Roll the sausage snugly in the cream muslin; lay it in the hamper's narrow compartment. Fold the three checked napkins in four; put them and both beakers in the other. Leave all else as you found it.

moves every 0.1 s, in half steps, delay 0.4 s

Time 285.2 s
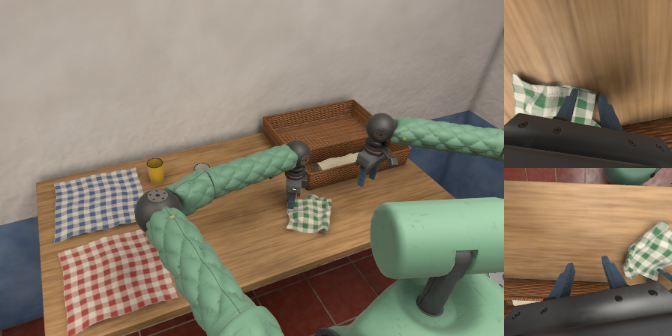C539 R606722518500600500423500436050e726665479 L544749516500600500506500600038e450682431

L499500498500500500492
hold
hold
hold
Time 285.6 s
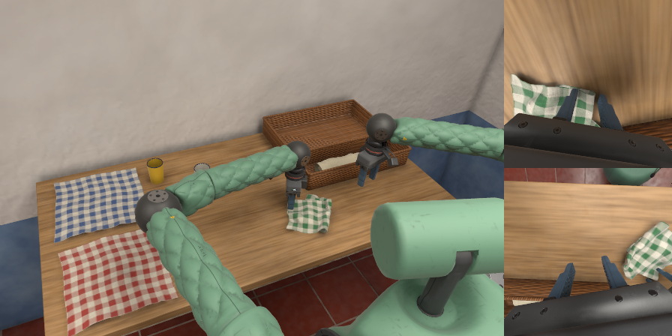C539 R606722518500600500423500436050e726665479 L544749516500600500506500600038e450682431

L499498498502500499492
hold
hold
L500500496500500500492
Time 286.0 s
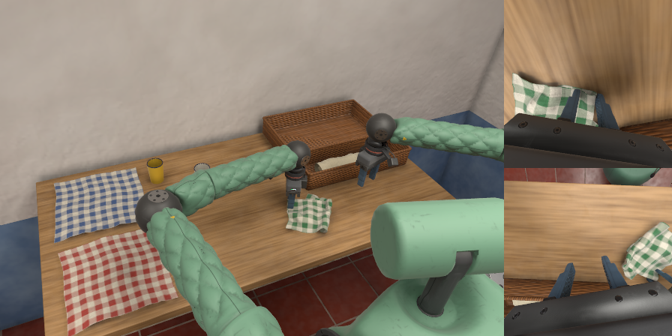C539 R606722518500600500423500436050e726665479 L544749516500600499506501600030e450682431

hold
L501500497500500500494
hold
L499500498500500500495
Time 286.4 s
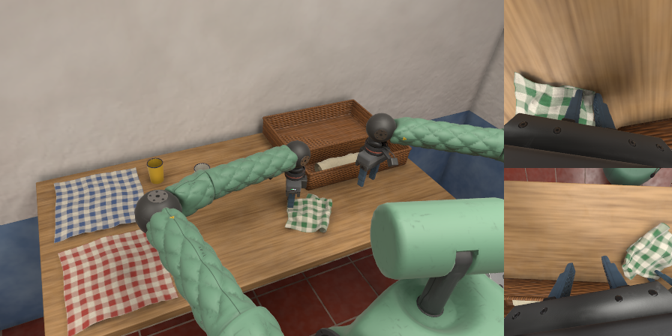C539 R606722518500600500423500436050e726665479 L544749516500600500506500600014e450682431

L498500496500500500495
L498500496502500499495
hold
L501500497500500500500
